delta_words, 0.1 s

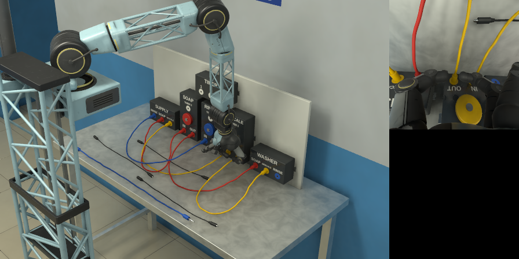R 157 1290 2081, 17 94 29, -76 -6 65, 20, tips 0 -23 158, 30 125 157, 0 20 160, -30 125 157. Camera 1382, 0 48 88, 100 0 0

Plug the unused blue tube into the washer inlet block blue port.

R left 9 up 11 near 12 tipaway 0 close 1t500501500i500500500m500499500r500499500
